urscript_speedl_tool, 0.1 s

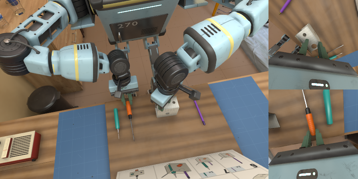R -87 624 321, 4 97 -25, -99 0 -16, 17. L 63 551 269, -1 100 0, -67 0 -75, 33. Base. Camera 665, -8 85 52, 100 9 0

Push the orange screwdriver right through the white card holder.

speedl(in_tool([-0.096, -0.075, -0.089, -0.04, 0.00, 0.15]), a=5) # right
rq_move(255) # right
speedl(in_tool([0.000, 0.000, 0.000, 0.00, 0.00, 0.00]), a=5) # left
rq_move(180) # left
set_base([0.000, 0.000, 0.00])
